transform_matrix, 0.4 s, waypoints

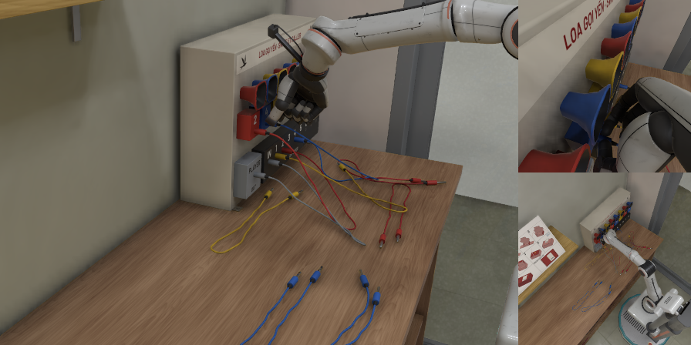R 784 -155 193, 48 19 -86, 8 -98 -18, 0, tips 21 51 155, 26 80 158, 10 64 89, -14 61 80, -31 59 73. Base. Camera 173 1243 684, 38 -84 -37, -90 -43 4
matrix: 0.877 0.076 0.475 0.784 -0.018 -0.982 0.191 -0.155 0.481 -0.175 -0.859 0.193; gripper: 0.000; thumb: 0.021 0.051 0.155; index: 0.026 0.080 0.158; middle: 0.010 0.064 0.089; ring: -0.014 0.061 0.080; little: -0.031 0.059 0.073
base: 0.000 0.000 0.000

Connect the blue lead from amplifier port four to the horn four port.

matrix: 0.869 -0.044 0.493 0.757 -0.111 -0.988 0.108 -0.197 0.483 -0.148 -0.863 0.200; gripper: 0.013; thumb: 0.023 0.042 0.154; index: 0.024 0.090 0.157; middle: 0.009 0.063 0.096; ring: -0.014 0.059 0.085; little: -0.031 0.057 0.078
